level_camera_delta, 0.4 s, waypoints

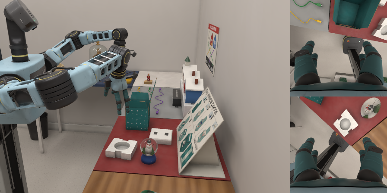R -115 382 976, -10 95 30, 53 30 -79, 112, tips 19 -66 131, 19 66 131, -19 66 131, -19 -66 131. L -134 367 1366, 0 100 0, 8 0 -100, 112, tips 19 66 131, 19 -66 131, -19 -66 131, -19 66 131. Base. Camera 1466, 1 34 94, 100 -2 0

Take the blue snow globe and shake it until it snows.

R524511436465496488500t500500500i500500500m500500500r500500500 L500500500500500500500
